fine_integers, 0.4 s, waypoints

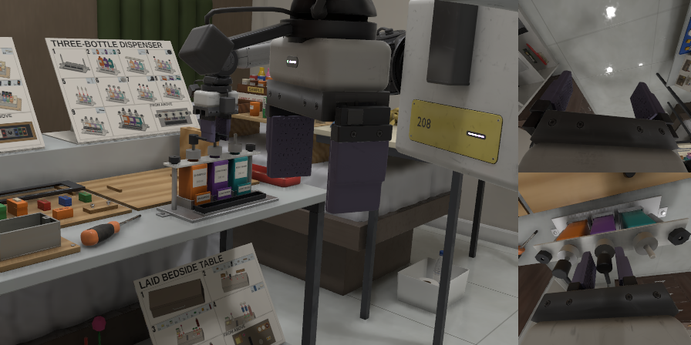R 292 -560 164, 0 0 -100, -91 -42 0, 33. L 506 347 294, 0 0 -100, 0 -100 0, 94. Base. Camera 719 740 400, -37 -90 -23, -93 38 4
29192,-55970,16435,-26457,16908,-40,3301,50606,34707,29429,31412,9,7,9400,0,0,0

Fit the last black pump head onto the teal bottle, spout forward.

29197,-56031,18898,-28478,13217,-39,3301,50611,34699,29422,31413,6,8,9400,1,-6,-1
